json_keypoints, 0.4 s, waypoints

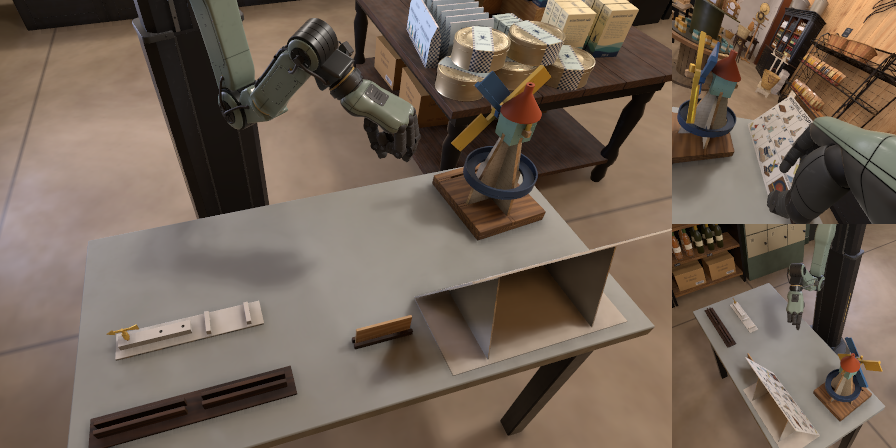R 514 198 297, 9 15 -98, 82 56 16, 16, tips 20 31 149, 21 81 150, 7 52 89, -13 48 79. Camera 1079 -274 876, -58 35 -74, 51 86 0
{"arm": {"points": [502.7, 180.0, 415.5, 499.2, 187.6, 294.4, 528.9, 207.8, 300.3], "thumb": [19.7, 31.1, 148.9], "index": [20.6, 81.2, 150.1], "middle": [7.5, 52.1, 89.4], "ring": [-13.3, 48.5, 79.3]}}

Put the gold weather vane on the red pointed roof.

{"arm": {"points": [480.3, 39.5, 366.6, 485.4, 36.6, 245.3, 516.8, 53.3, 251.6], "thumb": [19.8, 30.8, 148.9], "index": [19.6, 81.6, 149.8], "middle": [7.4, 52.3, 89.7], "ring": [-13.3, 48.8, 78.8]}}
